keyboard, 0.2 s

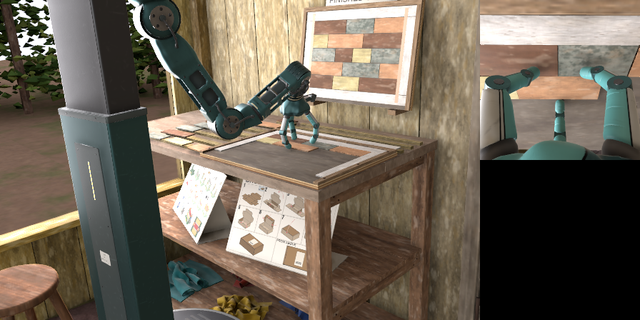R 162 420 1549, 7 99 7, 19 6 -98, 75, tips 0 -46 152, 40 23 152, -40 23 152. Base. Camera 452, -2 29 96, 100 8 0

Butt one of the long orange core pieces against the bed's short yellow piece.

> a1 r8 s2 x1
